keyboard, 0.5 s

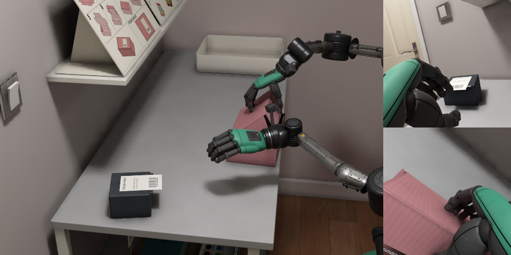R 221 764 1622, 3 100 -1, -97 3 25, 76, tips 15 0 125, 21 90 126, 4 92 125, -12 89 122, -27 90 109. L 56 778 1365, -75 65 13, 62 62 47, 30, tips 15 -25 124, 21 -69 125, 4 -69 125, -12 -70 121, -28 -72 109. Base. Camera 1706, -1 45 89, 100 2 0

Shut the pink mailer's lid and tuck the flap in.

R> a2 f3 w1 i1 j3 x18 thumb 0 2 -1 index 0 -1 0 middle 0 -3 0 ring 0 -2 0 little 0 -2 1 L> a49 f5 s26 k13 q1 x1
